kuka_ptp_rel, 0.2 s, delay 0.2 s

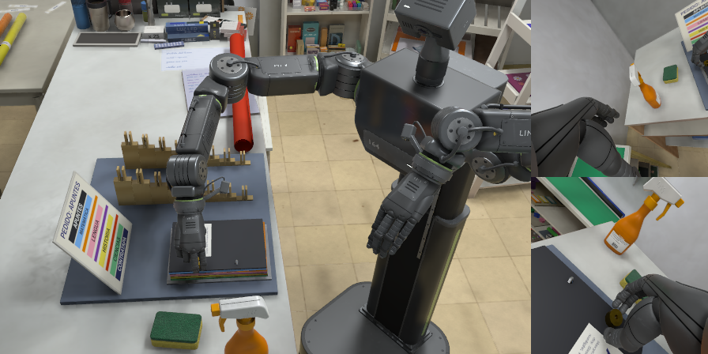R joints 97 34 -107 76 111 -45 -21, 621 -117 64, -2 -3 -100, 58 82 -3, 27, tips 12 20 104, 20 59 105, 5 59 105, -8 33 55, -18 32 49. L joints -10 130 38 121 105 -64 55, 443 222 306, 0 0 -100, -100 0 0, 81, tips 13 10 103, 18 -89 104, 3 -90 105, -11 -90 102, -24 -88 86. Torso joints 803. Base. Camera 1039 564 990, -50 -56 -66, -75 66 1

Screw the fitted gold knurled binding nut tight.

R: PTP_REL {A1 -1.04, A2 -3.13, A3 1.92, A4 -6.50, A5 1.29, A6 -6.59, A7 -8.65}
R: GRIP(24.9)
R: SET_thumb({thumb_x -0.1, thumb_y 2.1, thumb_z 0.5})
R: SET_index({index_x 0.0, index_y -2.0, index_z 0.5})
R: SET_middle({middle_x 0.0, middle_y -2.5, middle_z 0.0})
R: SET_little({little_x -0.2, little_y 1.0, little_z 1.1})
L: PTP_REL {A1 0.06, A2 0.06, A3 0.05, A4 0.07, A5 0.04, A6 -0.03, A7 0.10}
